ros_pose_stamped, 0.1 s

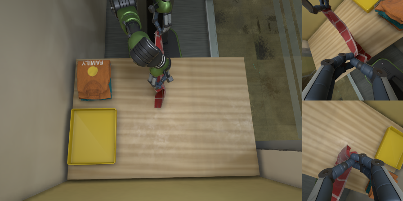R 574 -102 291, 33 -5 -94, 37 -91 18, 0, tips 0 -4 141, 12 4 144, -12 5 144. L 322 -49 298, 58 -9 -81, -67 -62 -41, 0, tips 0 3 141, 12 -5 145, -12 -2 143. Base. Camera 820 -185 1093, -22 5 -97, 16 99 1
right_pose: {position: {x: 0.5735, y: -0.1016, z: 0.2913}, orientation: {x: 0.964, y: 0.203, z: 0.160, w: 0.060}}
right_gripper: {position: 0.0000}
right_thumb: {thumb_x: 0.0000, thumb_y: -0.0037, thumb_z: 0.1414}
right_index: {index_x: 0.0115, index_y: 0.0037, index_z: 0.1442}
right_middle: {middle_x: -0.0115, middle_y: 0.0049, middle_z: 0.1443}
left_pose: {position: {x: 0.3220, y: -0.0494, z: 0.2984}, orientation: {x: -0.850, y: 0.427, z: -0.292, w: 0.095}}
left_gripper: {position: 0.0000}
left_thumb: {thumb_x: 0.0000, thumb_y: 0.0029, thumb_z: 0.1407}
left_index: {index_x: 0.0115, index_y: -0.0050, index_z: 0.1451}
left_middle: {middle_x: -0.0115, middle_y: -0.0018, middle_z: 0.1430}
base: {forward: 0.0000, left: 0.0000, turn_left: 0.000}

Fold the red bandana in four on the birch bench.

right_pose: {position: {x: 0.5770, y: -0.0818, z: 0.2777}, orientation: {x: 0.969, y: 0.204, z: 0.132, w: 0.049}}
right_thumb: {thumb_x: 0.0000, thumb_y: 0.0094, thumb_z: 0.1344}
right_index: {index_x: 0.0115, index_y: -0.0073, index_z: 0.1382}
right_middle: {middle_x: -0.0115, middle_y: -0.0078, middle_z: 0.1382}
left_pose: {position: {x: 0.3243, y: -0.0324, z: 0.2849}, orientation: {x: -0.855, y: 0.430, z: -0.275, w: 0.090}}
left_thumb: {thumb_x: 0.0000, thumb_y: -0.0086, thumb_z: 0.1344}
left_index: {index_x: 0.0115, index_y: 0.0087, index_z: 0.1378}
left_middle: {middle_x: -0.0115, middle_y: 0.0080, middle_z: 0.1381}
base: {forward: 0.0000, left: 0.0001, turn_left: 0.000}
